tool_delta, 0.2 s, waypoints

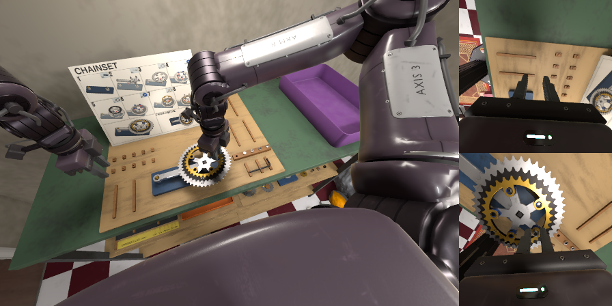R -44 440 298, 0 100 0, 40 0 92, 18. L -387 419 225, 0 100 0, -33 0 94, 30. Base. Camera 1389, 0 83 56, 100 0 0

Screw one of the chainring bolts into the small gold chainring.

R500500500500500444500 L500500500 B500500500
